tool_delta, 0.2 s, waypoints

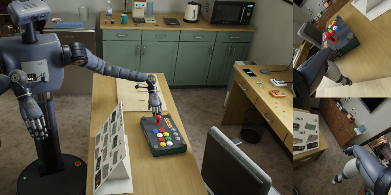R -402 776 887, 0 100 -1, 63 -1 -77, 96, tips 15 -12 123, 21 106 124, 4 106 125, -13 107 122, -28 104 102. L 111 1098 1464, 1 100 -1, -33 1 95, 88, tips 16 7 124, 21 -101 125, 3 -90 127, -12 -98 122, -28 -99 105. Base. Camera 1130, 4 55 83, 100 -7 0

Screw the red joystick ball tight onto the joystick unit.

R499503502500500500500t500500500 L507450499499500504508t500499500i500501500m503467492r500488496l500498499 B500500500
